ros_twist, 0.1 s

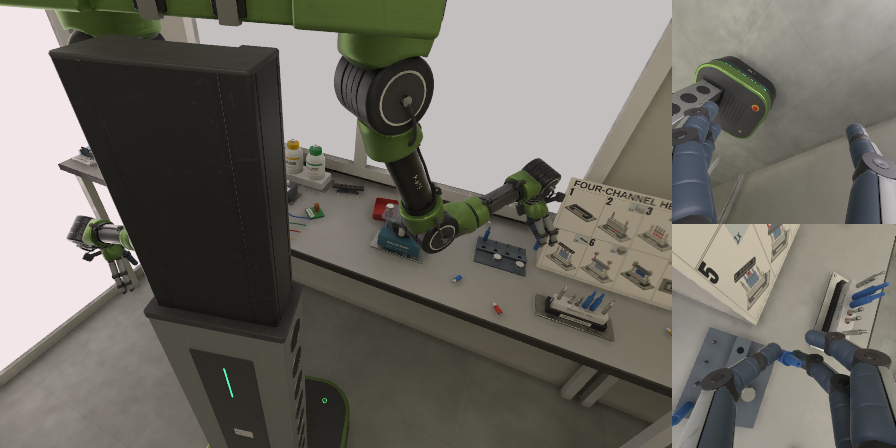R 415 -726 989, -19 -47 -86, -94 -18 30, 16, tips 0 -11 145, 12 30 146, -12 13 148. L 195 548 764, -4 -24 -97, 87 47 -15, 126, tips 0 75 145, 12 -74 147, -12 -74 147. Base. Camera -487 -251 1663, 77 13 -63, 19 -98 4

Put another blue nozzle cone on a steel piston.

right_twist: {linear: {x: -0.189, y: -0.116, z: 0.053}, angular: {x: 0.03, y: 0.06, z: -0.32}}
right_gripper: {position: 0.001}
right_thumb: {thumb_x: 0.000, thumb_y: 0.000, thumb_z: 0.000}
right_index: {index_x: 0.000, index_y: 0.000, index_z: 0.000}
right_middle: {middle_x: 0.000, middle_y: 0.000, middle_z: 0.000}
left_twist: {linear: {x: 0.000, y: 0.000, z: 0.000}, angular: {x: 0.00, y: 0.00, z: 0.00}}
left_gripper: {position: 0.126}
left_thumb: {thumb_x: 0.000, thumb_y: 0.000, thumb_z: 0.000}
left_index: {index_x: 0.000, index_y: 0.000, index_z: 0.000}
left_middle: {middle_x: 0.000, middle_y: 0.000, middle_z: 0.000}
cmd_vel: {linear: {x: 0.000, y: 0.000}, angular: {z: 0.00}}
